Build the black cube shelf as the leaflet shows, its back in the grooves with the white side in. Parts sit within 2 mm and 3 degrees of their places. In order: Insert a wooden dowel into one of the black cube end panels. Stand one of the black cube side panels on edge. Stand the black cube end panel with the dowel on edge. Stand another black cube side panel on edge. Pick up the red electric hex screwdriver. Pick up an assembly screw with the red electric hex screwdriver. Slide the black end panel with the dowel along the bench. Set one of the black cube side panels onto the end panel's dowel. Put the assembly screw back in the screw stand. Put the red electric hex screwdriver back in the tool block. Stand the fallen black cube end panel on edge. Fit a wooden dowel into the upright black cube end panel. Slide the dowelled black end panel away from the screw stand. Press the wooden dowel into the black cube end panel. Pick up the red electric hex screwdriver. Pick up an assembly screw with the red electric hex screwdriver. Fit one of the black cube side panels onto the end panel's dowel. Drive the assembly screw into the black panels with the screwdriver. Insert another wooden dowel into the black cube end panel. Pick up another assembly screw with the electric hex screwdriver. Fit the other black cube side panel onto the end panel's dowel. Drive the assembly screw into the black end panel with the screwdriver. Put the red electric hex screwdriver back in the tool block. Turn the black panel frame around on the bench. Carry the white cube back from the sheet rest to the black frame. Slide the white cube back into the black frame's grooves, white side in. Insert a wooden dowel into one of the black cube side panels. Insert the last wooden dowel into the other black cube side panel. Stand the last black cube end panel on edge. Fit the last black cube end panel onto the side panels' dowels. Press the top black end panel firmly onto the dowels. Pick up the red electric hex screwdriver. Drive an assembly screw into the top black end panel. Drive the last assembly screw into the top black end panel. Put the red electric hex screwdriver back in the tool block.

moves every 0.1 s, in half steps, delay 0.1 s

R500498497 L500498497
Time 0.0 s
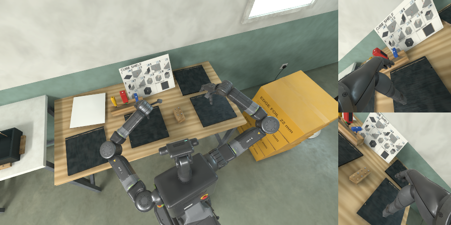C560 R559748425500600500452500588096t515488623i521606624m504606625r487607622l472604602e631723359 L454765408500600500548500412096t515512623i521394624m504394625r487393622l472396602e416743330

R500492497 L500492497
R501482496e501482496 L501482496e509500502
R501468493502500501500e502462491 L501466496502500501500e514496501
R501454493e503444487 L501454493e520484498
R501446493e498432486 L499446494e522472495
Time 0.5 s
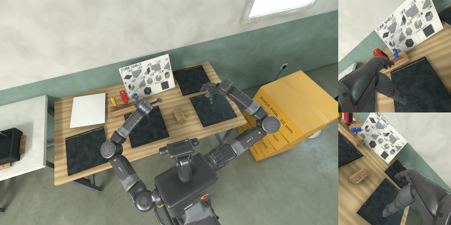C560 R559747425500600500452500588096t515488623i521606624m504606625r487607622l472604602e631720358 L454763408500600500548500412096t515512623i521394624m504394625r487393622l472396602e417743330

R500438497e496424486 L498440496e522466495
R498440499501500498500e496428489 L498442499e522464495
R498448499e498436490 L500450497e519464495
R500452497e499440492 L498452499e518462494
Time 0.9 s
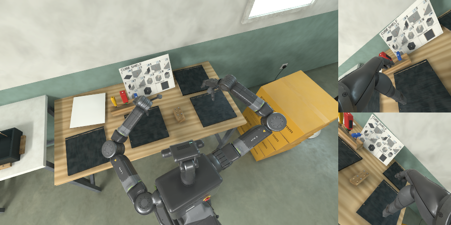C560 R559735425500600500452499588096t515488623i521606624m504606625r487607622l472604602e631706355 L454751407499600500548500412096t515512623i521394624m504394625r487393622l472396602e421736329

R500454497e499442492 L500454497e516462493
R500454497e499442494 L500454497e516462493
R497450497e498440493 L500452497e515460494
R497452497e497444495 L498454499e515462494
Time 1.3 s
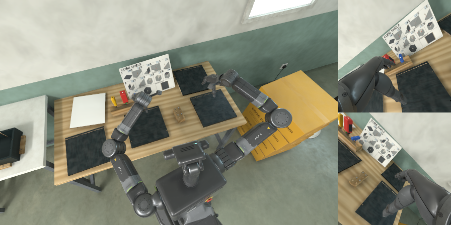C560 R560726425500600501452500588096t515488623i521606624m504606625r487607622l472604602e630694354 L454742408499600500548500412096t515512623i521394624m504394625r487393622l472396602e424729328

R497454497e498448496 L498456499e514464496
R498456499e500450497 L498458499e514466496
R498454499e498448496 L498456499e514464496
R498454499e498448496 L500454497e514464498
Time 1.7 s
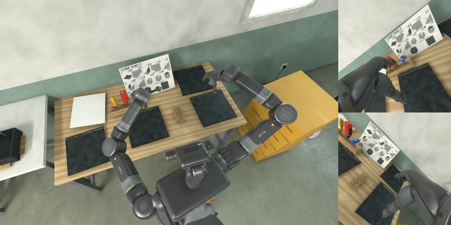C560 R559717425500600500452500588096t515488623i521606624m504606625r487607622l472604602e630683353 L454734408499600500548500412096t515512623i521394624m504394625r487393622l472396602e427722327

R500458497e500452497 L498458496e513466497
R500456497e498452499 L498456496e514466498
R498454499500500500500e498452499 L498456499e514466498
R497456497e497454500 L498456499e514468501
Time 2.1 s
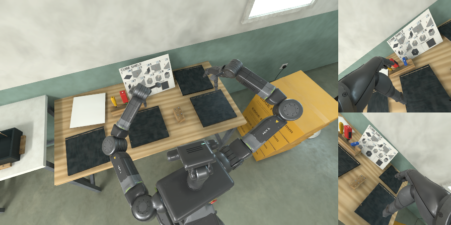C560 R559709425500600501452500588096t515488623i521606624m504606625r487607622l472604602e629673352 L454726408499600500548500412096t515512623i521394624m504394625r487393622l472396602e429715326

R497460497e500458500 L498464499e514474501
R500470497e502462501 L500470497e514482501
R500480497500500500500e503476503 L500482497e514494501
Le510502503
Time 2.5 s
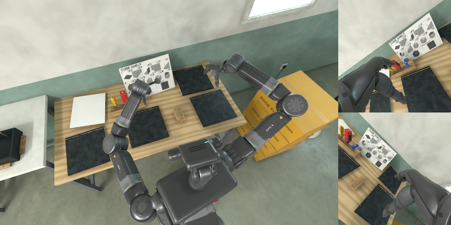C560 R559703425500600500452500588096t515488623i521606624m504606625r487607622l472604602e629664352 L454720408499600500548500412096t515512623i521394624m504394625r487393622l472396602e432710326

L500500497498500499500
hold
R498494496 L498494496
hold
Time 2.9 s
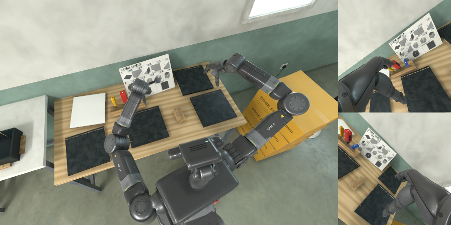C560 R559702426500600500452500588096t515488623i521606624m504606625r487607622l472604602e629664352 L454719408500600499548500412096t515512623i521394624m504394625r487393622l472396602e433710326

L499500494
L508518493e497506497
L516544490e488514490
L526574487e480522484
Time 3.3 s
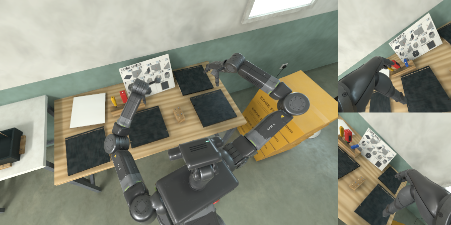C560 R559701425500600500452500588096t515488623i521606624m504606625r487607622l472604602e629663352 L454720408500600500548500412096t515512623i521394624m504394625r487393622l472396602e432711326

L531594484501498498500e484536485
L535606482e496554486
L538606482e504562488
R500496497 L539608483500498500500
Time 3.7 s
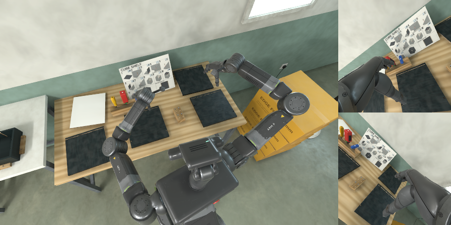C560 R559702425500600500452500588096t515488623i521606624m504606625r487607622l472604602e629663352 L460737406500600500549500413096t515512623i521394624m504394625r487393622l472396602e429717323

L538608482
L538606482
L538606482
L538606482502498501500e521554486
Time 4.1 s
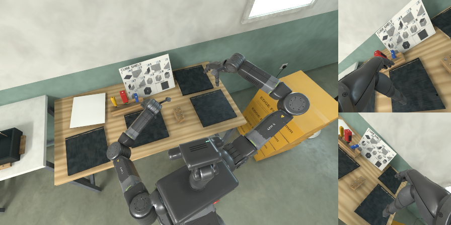C560 R559702426500600500452500588096t515488623i521606624m504606625r487607622l472604602e629663352 L467758403500600500550500413096t515512623i521394624m504394625r487393622l472396602e432730321

L538606482e524550486
L538608482e527550486
L537604483e530550485
L530588485501498498500e526542487
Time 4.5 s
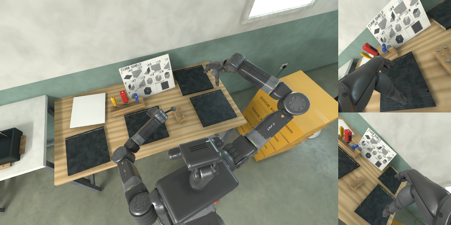C560 R559701426500600500452500588096t515488623i521606624m504606625r487607622l472604602e629663352 L475779400499600500551500414096t515512623i521394624m504394625r487393622l472396602e436740318

L523564488
L512532492
hold
hold
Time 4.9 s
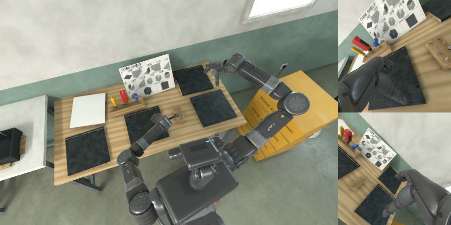C560 R559702425500600500452500588096t515488623i521606624m504606625r487607622l472604602e629663352 L480793398500600501551500414096t515512623i521394624m504394625r487393622l472396602e440747316

hold
L498498499
hold
Li499500500m500507500r500502500
Li497500500m500533494r500520501l501508504
Li495500500m501555473r501552487l503537506
Lm502549457r502561457l507561486
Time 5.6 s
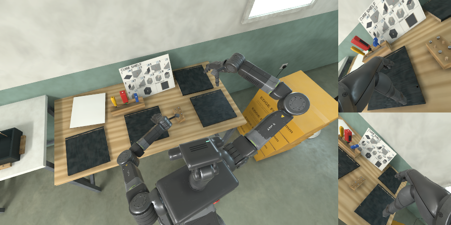C560 R559701425500600500452500588096t515488623i521606624m504606625r487607622l472604602e629663352 L480793398500600501551501414096t515512623i520394624m504399625r488395622l472396602e440747316

Li497500500m502526462r502539448l506552460
Lr502512463l504524456
Lm500502493r501501489l500503475
Lm500500495r500500498l500500492
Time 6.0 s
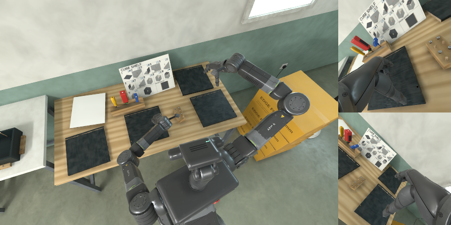C560 R559701425500600500452500588096t515488623i521606624m504606625r487607622l472604602e629663352 L480793398500600501551501414072t515512623i515395624m506456580r490460571l479462571e440747316

Lm500500496r500500497l500500495 B500499499
Lr500500498l501500498 B503492489
Lr500500498l501500498 B508480472
Lr500500499l500499499 B512468454
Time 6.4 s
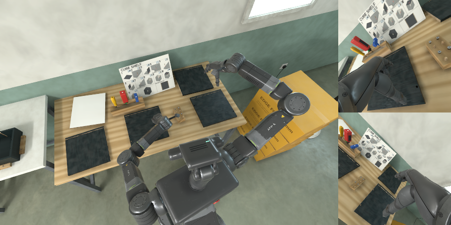C560 R559701425500600500452500588096t515488623i521606624m504606625r487607622l472604602e630663352 L480793398500600501551501414072t515512623i515395624m506457575r490460568l479462561e441747317

B514462445
B513464448
B510473462
B505486481
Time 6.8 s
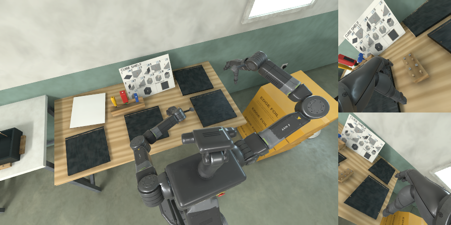C560 R587702430500600500464500593096t515488623i521606624m504606625r487607622l472604602e649664348 L505793413500600501540500408072t515512623i515395624m506457575r490460567l479461560e457747339

hold
hold
hold
hold
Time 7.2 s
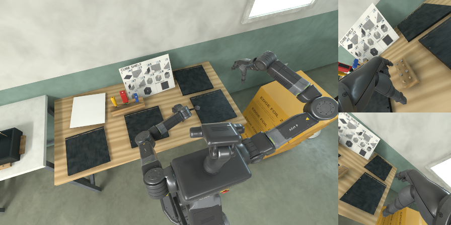C560 R597701430500600501468500595096t515488623i521606624m504606625r487607622l472604602e654663346 L515793417500600501535501406072t515512623i515395624m506457575r490460567l479461560e460747343

hold
hold
hold
hold
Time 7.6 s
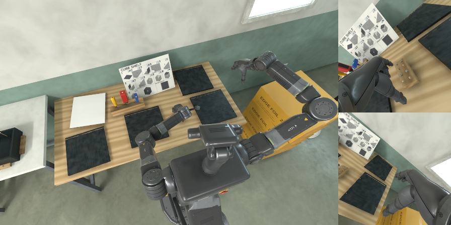C560 R599702431500600500468500595096t515488623i521606624m504606625r487607622l472604602e654664346 L516793418500600500535500406072t515512623i515395624m506457575r490460567l479461560e462747344

hold
hold
Lt500498501i500506502
Lt500493501i500512501
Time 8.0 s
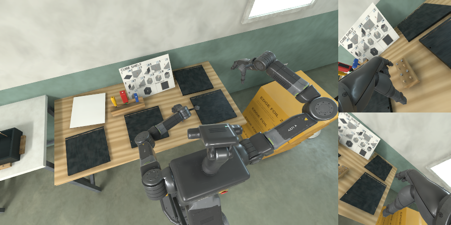C560 R598701430500600500468500595096t515488623i521606624m504606625r487607622l472604602e654663346 L515793418500600501535501406072t515512623i515395624m506457575r490460567l479461560e461747344

Lt500488501i500514501
Lt500487501i500511500
Li500510500
Li500512500
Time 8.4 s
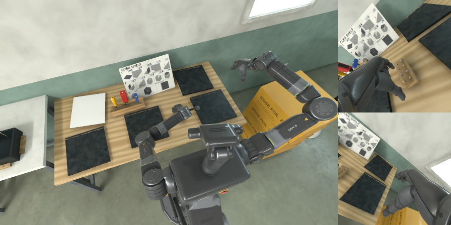C560 R598702431500600500468500595096t515488623i521606624m504606625r487607622l472604602e654663346 L516793418500600501535501406056t515504624i515409625m506457575r490460567l479461560e462747344

Lt500496499i500511500
Lt500491500i500512500
Lt500490500i500512500
Lt500491500i500513500
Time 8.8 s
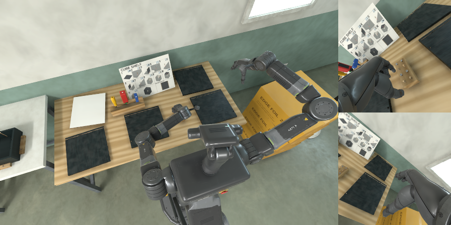C560 R598701431500600500468500595096t515488623i521606624m504606625r487607622l472604602e654663346 L515793418500600501535501406038t515493625i515425626m506457575r490460567l479461560e462747344

Lt500492500i500506500
Lt500491500i500505500
Lt500489500
Lt500487499
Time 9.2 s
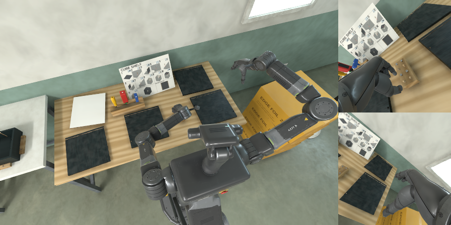C560 R598701431500600500468500595096t515488623i521606624m504606625r487607622l472604602e654663346 L515793418500600501535501406021t515482625i515435626m506457574r490460567l479461560e462747344

Lt501489498i502511497m500500499r500500499l500500499
Lt500498500i500501500m500499500l501500500
Lt500499499i500501499
Lt500488497i501509497m500500498r500500498l500500499
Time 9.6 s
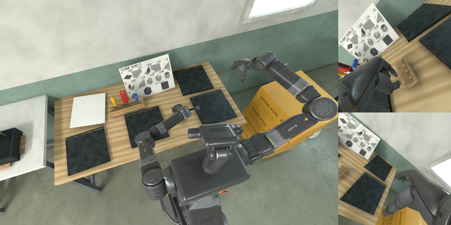C560 R598701431500600500468500595096t515488623i521606624m504606625r487607622l472604602e654663346 L515793418500600501535501406005t516469624i516443625m506457574r490460566l479461559e462747344

Lt499498500i499497500m500501500r500500501l500501500
Lr500500501l500500501
Lm500500501l500500501
hold
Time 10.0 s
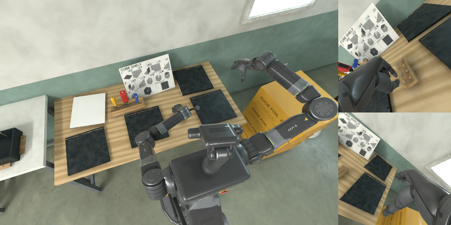C560 R598701431500600500468500595096t515488623i521606624m504606625r487607622l472604602e654663346 L515793418500600501535501406000t515465623i516443624m506457574r490460566l479461559e462747344

hold
hold
L498496496
hold
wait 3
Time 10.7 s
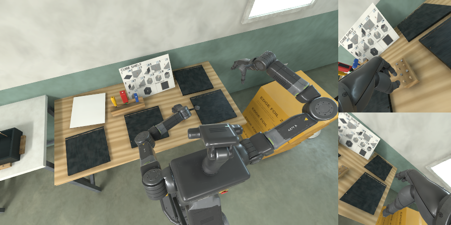C560 R598701431500600500468500595096t515488623i521606624m504606625r487607622l472604602e654663346 L515793418500600501535501406006t515468624i515438625m506456574r490460566l479461560e461747344

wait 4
L498506499
L498516499
L498530499
L498536499
L498538499
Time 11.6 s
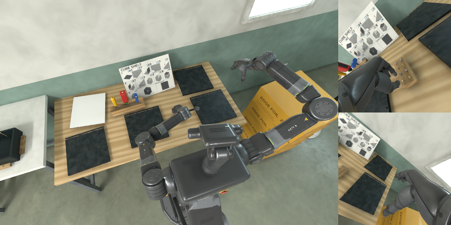C560 R598701431500600500468500595096t515488623i521606624m504606625r487607622l472604602e654663346 L515796418500600500535500406006t515468624i515438625m506456574r490460566l479461560e462748343

L500534497500500500500
L500528497
L498520499
L498514499
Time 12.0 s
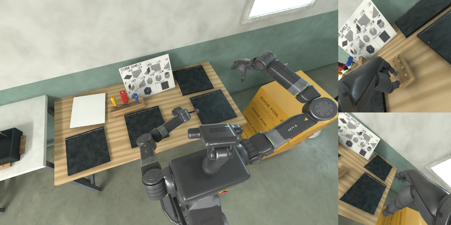C560 R598701431500600500468500595096t515488623i521606624m504606625r487607622l472604602e654663346 L515803418500600500535500406006t515468624i515438625m506456574r490460566l479461560e463750342

L498510499
hold
hold
L500498497
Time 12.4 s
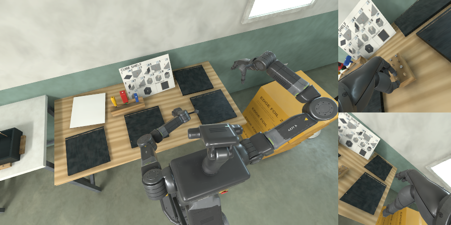C560 R598701431500600500468500595096t515488623i521606624m504606625r487607622l472604602e654663346 L515805418500600500535500406006t515468624i515438625m506456574r490460566l479461560e464751341

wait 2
Lt500495500i500503500
hold
Li500503500
Lt500496500i500503500
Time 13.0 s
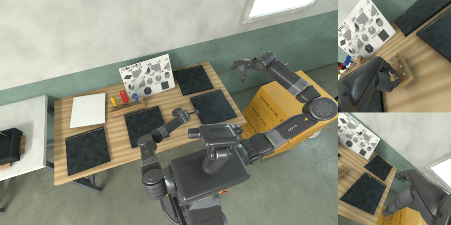C560 R598701431500600500468500595096t515488623i521606624m504606625r487607622l472604602e654663346 L515806418500600500535500406000t515464624i516441625m506456574r490460566l479461560e464751341

Lt500496500i500503500
Lt500501500i500504500
Lt501498499i501502499r500500499
Lt501494498i501504498m500500497r500500497l500500497
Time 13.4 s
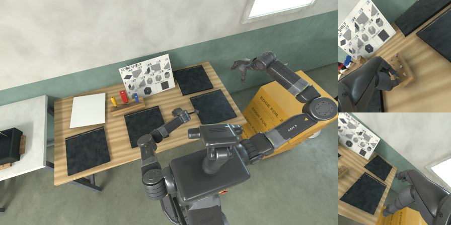C560 R598701431500600500468500595096t515488623i521606624m504606625r487607622l472604602e654663346 L515805418500600500535500406000t514463625i516443626m506456574r490460566l479461560e464751341

Ll501500497
Li500504499m500500497r500500497
Lm500500497r500500497l501499498
Lm500500497l500500498
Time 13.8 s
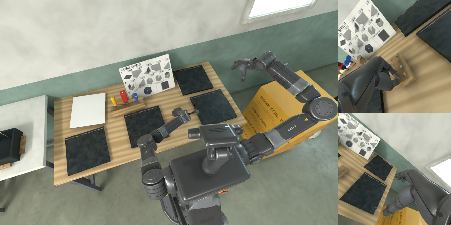C560 R598701431500600500468500595096t515488623i521606624m504606625r487607622l472604602e654663346 L515805418500600500535500406000t515462624i516443625m506456571r490460563l479461557e464751341

Lm500500497r500499498l500500498
hold
L498496499
L498486499m500500498r499499498l500499499
L498474499
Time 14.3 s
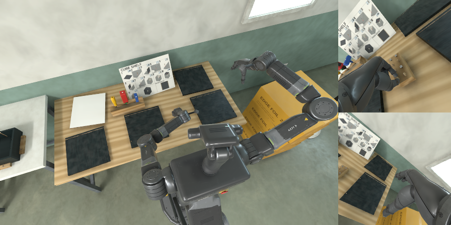C560 R598701431500600500468500595096t515488623i521606624m504606625r487607622l472604602e654663346 L515805418500600500535500406000t515462624i516443625m506456568r490459560l479460555e464751341

L498458499e493482512
L498450496
L497452497
L498464499
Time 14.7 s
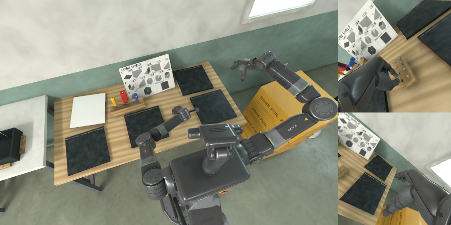C560 R598701431500600500468500595096t515488623i521606624m504606625r487607622l472604602e654663346 L515798418500600501535500406000t515462624i516443625m506456566r490459559l478460554e462749343

L498478499
hold
hold
hold
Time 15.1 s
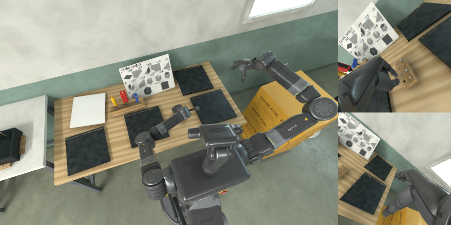C560 R598701431500600500468500595096t515488623i521606624m504606625r487607622l472604602e654663346 L515794418500600500535500406000t515462624i516443625m506456566r490459559l478460554e462747344

L502492481
L509484461500502500500
L517476437500504500500
L521470427500506500500e483506489
L517474431500506500500
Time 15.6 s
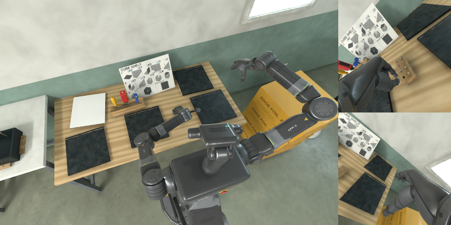C560 R598701431500600500468500595096t515488623i521606624m504606625r487607622l472604602e654663346 L517792412500600500534500406000t515462624i516443625m506456566r490459559l478460554e460749342

L511478448
L507488469
hold
hold
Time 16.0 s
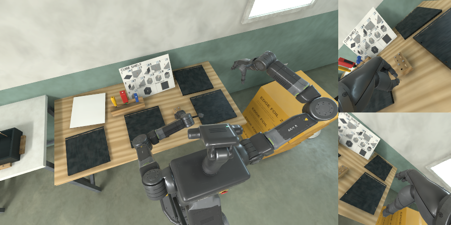C560 R598701430500600500468500595096t515488623i521606624m504606625r487607622l472604602e654663346 L520788401500600501532501405000t515462624i516443625m506456566r490459559l478460554e457750340

hold
hold
B500498500
B500494500
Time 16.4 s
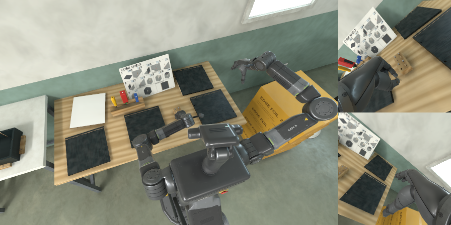C560 R598701431500600500468500595096t515488623i521606624m504606625r487607622l472604602e654663346 L520788401500600500532500405000t515462624i516443625m506456566r490459559l478460554e457750340

B500487500
B500481500
B500474500
B500467500
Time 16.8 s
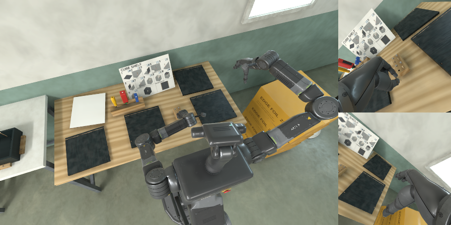C560 R603701432500600500468500595096t515488623i521606624m504606625r487607622l472604602e658664347 L525788403500600500532500405000t515462624i516443625m506456566r490459559l478460554e462750342

B501461500
B501456501
B501452501
B500448500
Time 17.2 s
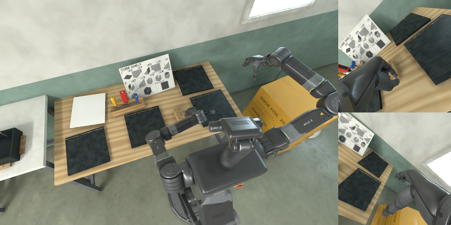C560 R617701437500600500468500595096t515488623i521606624m504606625r487607622l472604602e673664353 L539788408500600500532500405000t515462624i516443625m506456566r490459559l478460554e476750347

B500444500
B500441500
B501439501
B501438500
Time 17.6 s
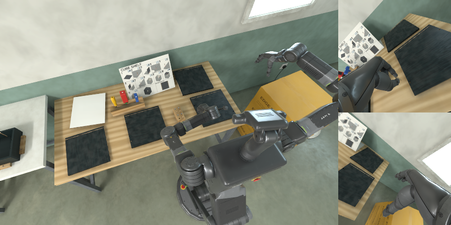C560 R641701445500600500468500595096t515488623i521606624m504606625r487607622l472604602e694664360 L563788416500600500532500405000t515462624i516443625m506456566r490459559l478460554e498750354

B501438501
B500438500
B500439500
B500441500
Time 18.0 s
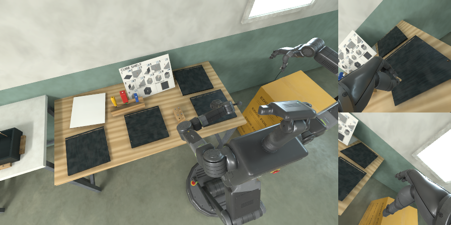C560 R665701454500600500468500595096t515488623i521606624m504606625r487607622l472604602e718663369 L587788425500600500532500405000t515462624i516443625m506456566r490459559l478460554e522750362

B501443501
B501447501
B500451500
B500455500
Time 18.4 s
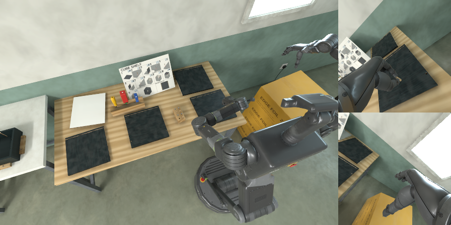C560 R687702462500600500468500595096t515488623i521606624m504606625r487607622l472604602e740663377 L609788432500600500532500405000t515462624i516443625m506456566r490459559l478460554e544750370

B500460500
B501465500
B500471500
B500479500
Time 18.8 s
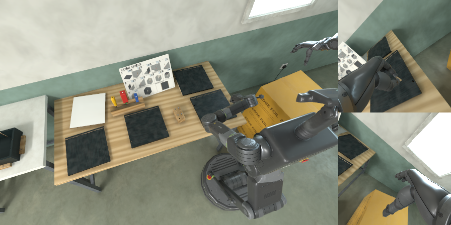C560 R702701467500600500468500595096t515488623i521606624m504606625r487607622l472604602e757663382 L624788437500600500532500405000t515462624i516443625m506456566r490459559l478460554e560750375

B500486500
B500492500
hold
hold
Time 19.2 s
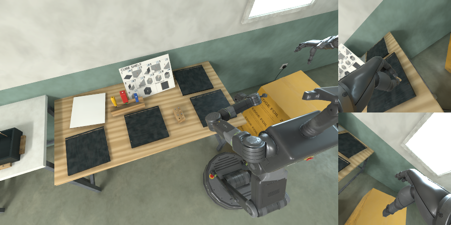C560 R707701469500600500468500595096t515488623i521606624m504606625r487607622l472604602e763663384 L629788439500600500532500405000t515462624i516443625m506456566r490459559l478460554e566750377

hold
hold
hold
L497518497
